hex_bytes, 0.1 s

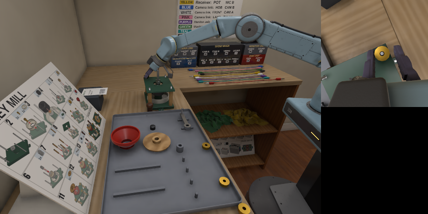R -69 332 888, -62 78 5, 9 0 100, 35. Camera 451, 0 50 86, 100 0 0

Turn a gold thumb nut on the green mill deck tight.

80080180080080080076D
